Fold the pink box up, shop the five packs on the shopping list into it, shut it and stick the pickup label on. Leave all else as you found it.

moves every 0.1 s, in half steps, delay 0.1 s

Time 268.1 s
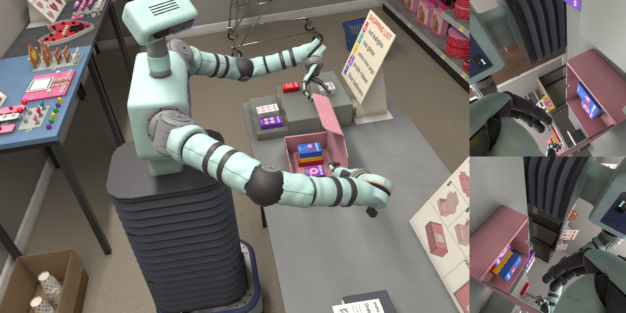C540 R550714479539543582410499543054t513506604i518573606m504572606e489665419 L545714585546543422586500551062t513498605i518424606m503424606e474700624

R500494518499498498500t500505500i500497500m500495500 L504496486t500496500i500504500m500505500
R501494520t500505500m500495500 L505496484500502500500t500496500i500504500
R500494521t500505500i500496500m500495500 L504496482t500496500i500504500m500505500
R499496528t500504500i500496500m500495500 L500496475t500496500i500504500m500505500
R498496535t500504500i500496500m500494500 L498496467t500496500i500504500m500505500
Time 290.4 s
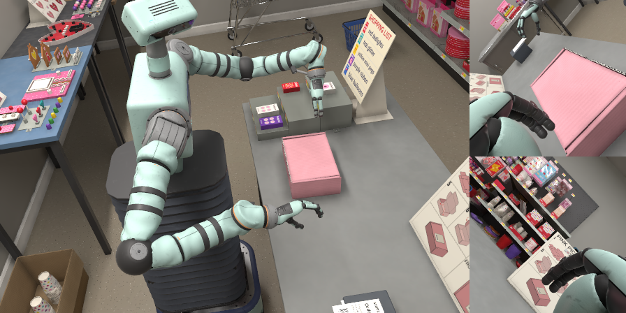C540 R517728444559580511578440515050t513508605i517570605m504571605e410692400 L539721570500600499495501600042t513488604i518434605m503433605e477699621

R492502395499506498500
R492502395
R494502395499504498500
R494502395499504498500
R494502395500504500500
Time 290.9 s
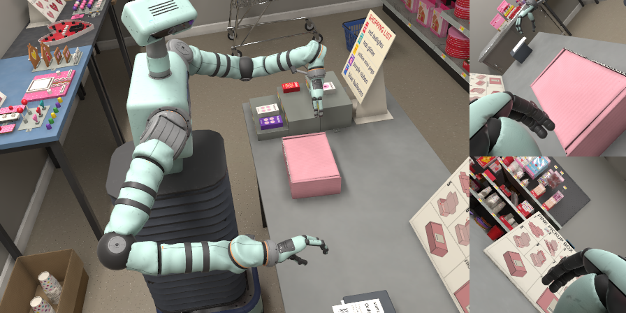C540 R516729415560579509578439513050t513508605i517570605m504571605e402687400 L539721570500600499495501600042t513488604i518434605m503433605e477699621

R493502397500506500500
R493502402e511508499
R494500411499504498500
R494500429
R496496450
